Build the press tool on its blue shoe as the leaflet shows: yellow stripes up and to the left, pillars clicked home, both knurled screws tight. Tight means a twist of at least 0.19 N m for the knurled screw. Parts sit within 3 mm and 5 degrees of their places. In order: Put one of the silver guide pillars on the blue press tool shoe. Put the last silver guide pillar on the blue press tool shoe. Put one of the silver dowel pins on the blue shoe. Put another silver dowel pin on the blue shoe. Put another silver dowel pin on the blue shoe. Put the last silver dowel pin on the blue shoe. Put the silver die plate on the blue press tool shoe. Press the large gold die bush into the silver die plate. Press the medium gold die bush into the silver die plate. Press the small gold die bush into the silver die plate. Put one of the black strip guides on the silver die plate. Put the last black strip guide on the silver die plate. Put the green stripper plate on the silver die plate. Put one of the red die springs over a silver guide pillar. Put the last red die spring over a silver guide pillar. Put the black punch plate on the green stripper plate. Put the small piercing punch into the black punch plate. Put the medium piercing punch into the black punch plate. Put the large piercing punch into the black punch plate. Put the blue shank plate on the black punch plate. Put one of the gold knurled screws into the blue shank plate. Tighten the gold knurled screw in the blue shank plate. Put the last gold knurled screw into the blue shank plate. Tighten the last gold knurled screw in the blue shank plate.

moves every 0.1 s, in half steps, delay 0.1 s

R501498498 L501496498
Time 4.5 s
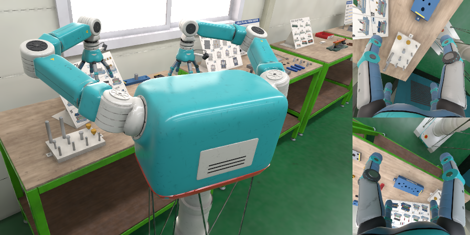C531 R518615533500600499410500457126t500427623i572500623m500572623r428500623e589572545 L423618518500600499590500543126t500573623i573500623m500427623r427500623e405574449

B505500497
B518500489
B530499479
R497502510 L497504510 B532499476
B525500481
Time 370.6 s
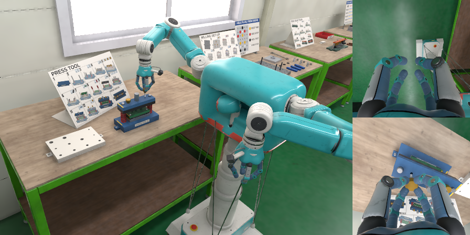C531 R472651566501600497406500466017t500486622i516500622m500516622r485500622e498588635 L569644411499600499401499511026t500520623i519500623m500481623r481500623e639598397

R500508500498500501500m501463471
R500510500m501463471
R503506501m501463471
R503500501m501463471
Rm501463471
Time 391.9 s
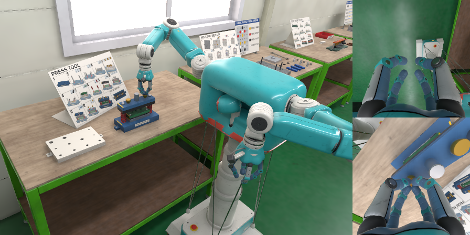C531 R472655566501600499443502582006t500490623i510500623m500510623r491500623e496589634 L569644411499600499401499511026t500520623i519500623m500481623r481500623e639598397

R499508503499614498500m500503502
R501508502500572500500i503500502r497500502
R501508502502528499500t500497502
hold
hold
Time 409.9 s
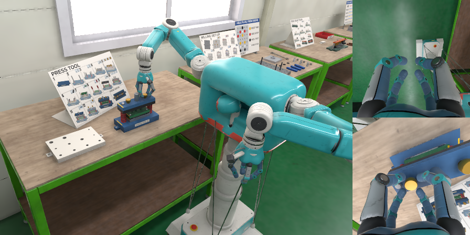C531 R472658566501600499409502541034t500476623i523500623m500523623r476500623e496590634 L569644411499600499401499511026t500520623i519500623m500481623r481500623e639598397

R500466500e501504504
R502450499
R502444493
R500456462
R498472425
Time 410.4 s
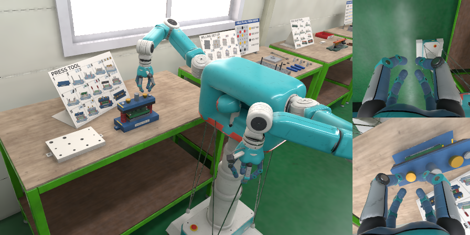C531 R472649565501600499409502541034t500476623i523500623m500523623r476500623e496590635 L569644411499600499401499511026t500520623i519500623m500481623r481500623e639598397

R498484406
R499488401500502500500
R501490401
R503490402
R502492409
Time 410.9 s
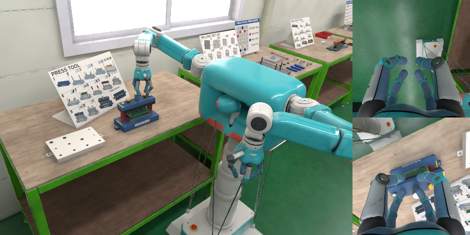C531 R472644539502600499409502541034t500476623i523500623m500523623r476500624e472600609 L569644411499600499401499511026t500520623i519500623m500481623r481500623e639598397

R500492418
R502494436
R502494455
R501496478
hold
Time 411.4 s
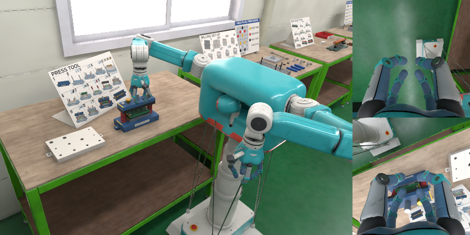C531 R472643521502600500409502541034t500476623i523500623m500523623r476500623e466602592 L569644411499600499401499511026t500520623i519500623m500481623r481500623e639598397

hold
hold
hold
hold
hold
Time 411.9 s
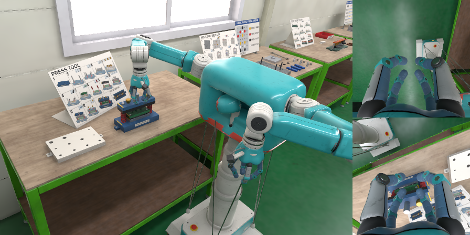C531 R472643520502600499409502541034t500476623i523500623m500523623r476500624e466602593 L569644411499600499401499511026t500520623i519500623m500481623r481500623e639598397

hold
hold
hold
hold
hold
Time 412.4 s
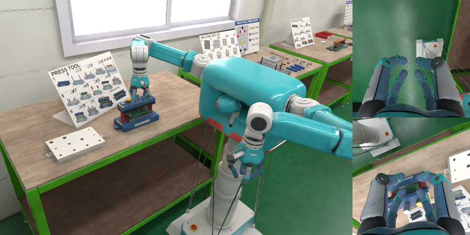C531 R472643520502600499409502541034t500476623i523500623m500523623r476500623e466602593 L569644411499600499401499511026t500520623i519500623m500481623r481500623e639598397

done
